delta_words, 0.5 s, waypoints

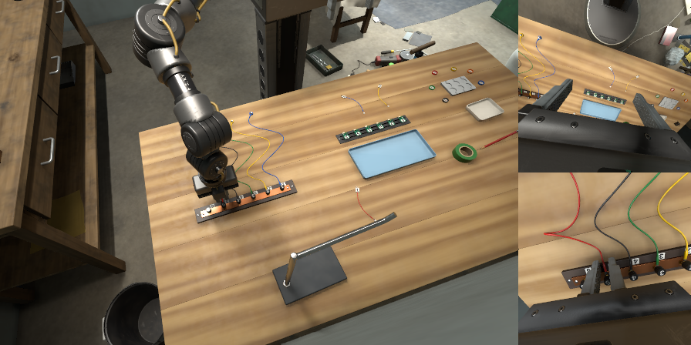R -144 744 349, 0 100 0, 95 0 31, 16. L 230 449 773, 0 100 0, 93 0 38, 110. Base. Camera 771, -4 87 50, 100 5 0

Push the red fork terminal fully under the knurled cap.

R left 1 close 16 L right 0 B500500500
